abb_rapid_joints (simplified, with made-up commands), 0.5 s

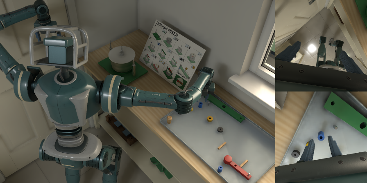R joints 81 93 -91 75 -87 80 -24, 328 -652 888, 0 -1 -100, 10 -100 1, 38. L joints 151 48 -119 109 132 -97 53, 357 218 1177, 0 0 -100, 0 -100 0, 110. Torso joints 373. Base. Camera -896 -504 2203, 68 13 -73, 18 -98 -1
T_ROB_R: MoveAbsJ [80.6,93.1,-91.1,75.3,-87.3,79.8,-23.5], v10, fine, tool0;
T_ROB_R: g_MoveTo 37.6;
T_ROB_L: MoveAbsJ [150.6,47.7,-119.2,108.8,131.6,-96.7,53.2], v10, fine, tool0;
T_ROB_L: g_MoveTo 110.0;
Set_torso [373.1];
Set_base [0.0,0.0,0.0];

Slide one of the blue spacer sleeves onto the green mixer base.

T_ROB_R: MoveAbsJ [79.2,92.8,-92.3,75.2,-86.6,77.2,-23.5], v30, fine, tool0;
Set_base [0.0,-0.3,0.0];
